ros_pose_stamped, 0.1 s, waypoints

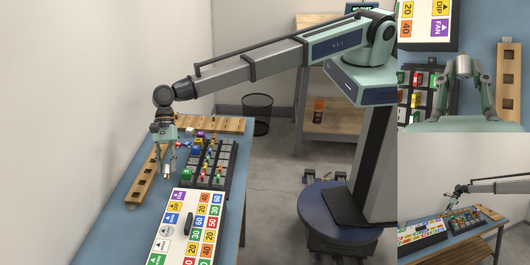R 823 419 921, 1 63 -78, 98 -15 -10, 28. Base. Camera 709 1254 1588, 0 -84 -54, -100 3 -6
pose: {position: {x: 0.8231, y: 0.4191, z: 0.9208}, orientation: {x: -0.726, y: -0.602, z: -0.218, w: 0.252}}
gripper: {position: 0.0285}
base: {forward: 0.0000, left: 0.0000, turn_left: 0.000}

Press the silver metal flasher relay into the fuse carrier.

pose: {position: {x: 0.7827, y: 0.3724, z: 0.9396}, orientation: {x: -0.804, y: -0.589, z: 0.015, w: 0.081}}
gripper: {position: 0.0000}
base: {forward: 0.0001, left: 0.0003, turn_left: 0.000}
